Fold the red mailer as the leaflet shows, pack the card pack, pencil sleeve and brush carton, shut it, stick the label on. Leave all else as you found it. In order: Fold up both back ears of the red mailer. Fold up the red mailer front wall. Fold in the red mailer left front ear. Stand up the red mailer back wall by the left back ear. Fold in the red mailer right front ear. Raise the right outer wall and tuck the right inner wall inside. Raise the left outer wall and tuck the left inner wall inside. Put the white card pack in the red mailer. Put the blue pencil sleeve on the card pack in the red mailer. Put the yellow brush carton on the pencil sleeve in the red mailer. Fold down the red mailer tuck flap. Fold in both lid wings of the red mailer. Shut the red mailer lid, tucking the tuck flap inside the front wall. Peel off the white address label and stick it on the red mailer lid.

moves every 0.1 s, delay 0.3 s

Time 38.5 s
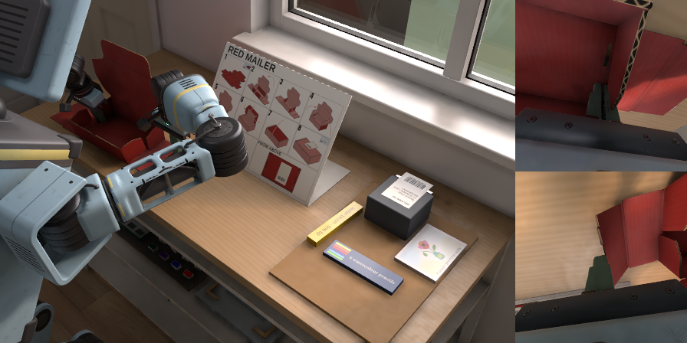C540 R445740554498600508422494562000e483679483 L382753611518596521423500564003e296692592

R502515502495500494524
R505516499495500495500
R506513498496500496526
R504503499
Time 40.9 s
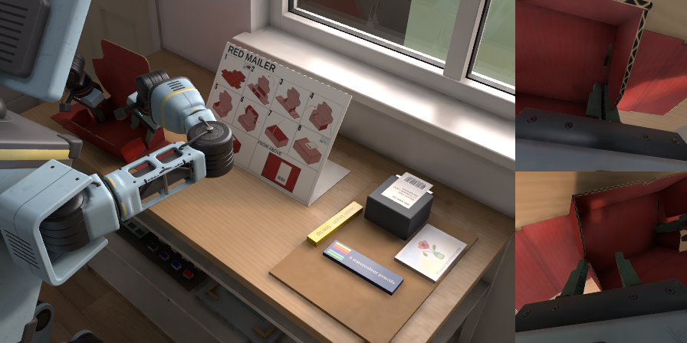C540 R417741576470591530428458556047e475689495 L382753611518596521423500564002e296692592

R502515501487501484500
R502517500487501484500
R504517499487501485487
R508511497489501487500
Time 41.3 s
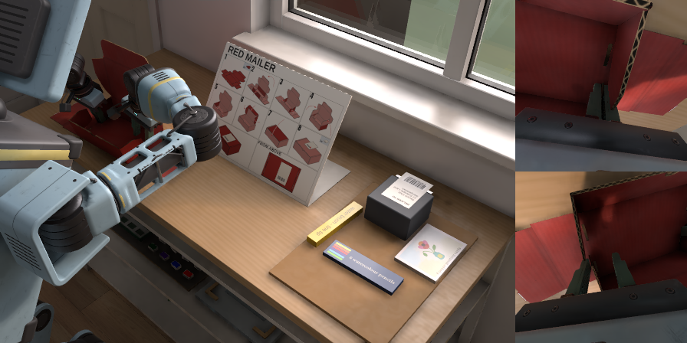C540 R418746575488598516423480560037e467685503 L382753611518596521423500564002e296692592

R510504495491500490476
R508500496495500494500
R503500500497500497500
R502500501498500498500
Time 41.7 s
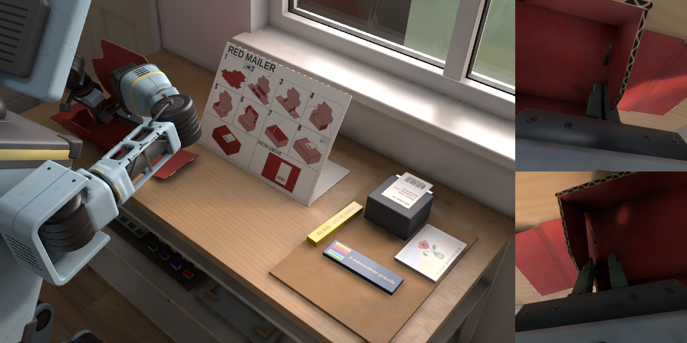C540 R419752574510599498422509562024e456684512 L382753611518596521423500564002e296692592

R501501501499500499500
R501501501501500502500
R501501501502500503500
R502501501500500501500
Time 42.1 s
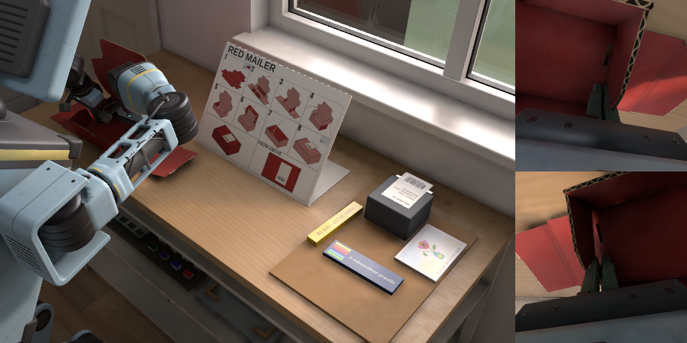C540 R421750573514599495423514562006e455683512 L382753611519596521423501564002e295692592

hold
hold
hold
hold
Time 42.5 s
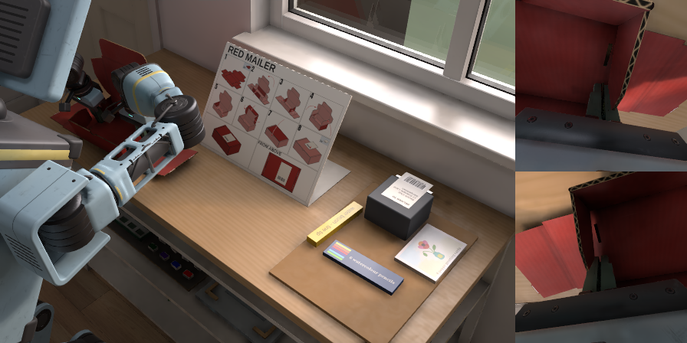C540 R421750573507600501422505562003e459684510 L382753611519596520423502564002e295692592

R502502500
hold
hold
R502503500499500499500e499495500
R501503501501500502500e503497498
R501502501e503499497
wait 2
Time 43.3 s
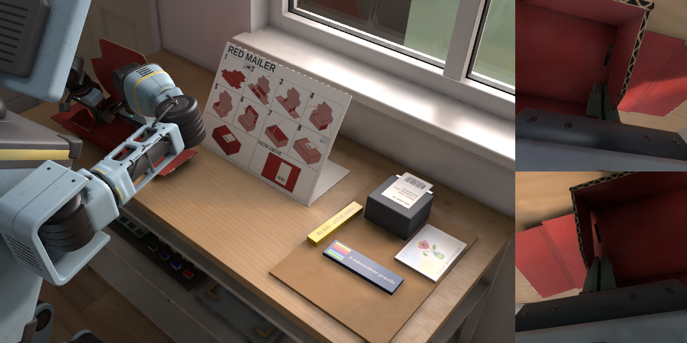C540 R421750573506600502422504562002e459683509 L382753611519596520423502564002e295692592

hold
R501500502500500500518
hold
R501501502
